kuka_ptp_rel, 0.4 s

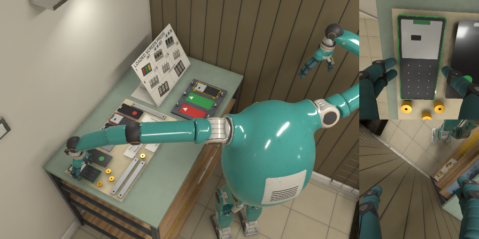R joints -18 110 63 122 -55 106 137, 267 -350 1153, 0 0 -100, 0 100 0, 126, tips 0 -75 146, 12 74 147, -12 74 147. L joints 38 96 -97 37 -18 59 -112, 180 833 834, 4 4 -100, 75 -66 0, 79, tips 0 49 145, 12 -47 146, -12 -47 146. Torso joints 472. Base. Camera -711 571 2262, 60 -15 -79, -23 -97 0

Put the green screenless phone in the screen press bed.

L: PTP_REL {A1 -0.85, A2 -1.16, A3 0.21, A4 -0.94, A5 0.67, A6 -0.35, A7 -0.34}
L: GRIP(79.6)
